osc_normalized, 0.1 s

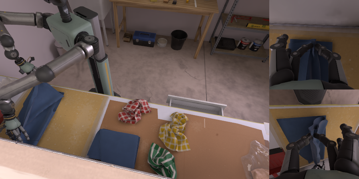R 419 -31 1036, -15 25 -96, -47 83 29, 0, tips 0 -13 144, 23 78 145, 0 5 147, -23 78 145. L 777 201 928, 44 33 -83, 45 -88 -11, 2, tips 0 11 145, 23 -78 145, 0 -9 147, -23 -78 145. Base. Camera 612 1047 1979, -48 -38 -79, -63 78 1

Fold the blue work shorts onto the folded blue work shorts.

[0.027, -0.059, -0.060, 0.046, 0.018, -0.025, 1.00, 0.000, 0.000, 0.000, 0.000, 0.000, 0.000, 0.000, 0.000, 0.000, 0.000, 0.000, 0.000, 0.004, -0.009, -0.013, 0.008, 0.001, 0.000, 1.00, 0.000, 0.000, 0.000, 0.000, 0.000, 0.000, 0.000, 0.000, 0.000, 0.000, 0.000, 0.000, 0.000, 0.000, 0.000]
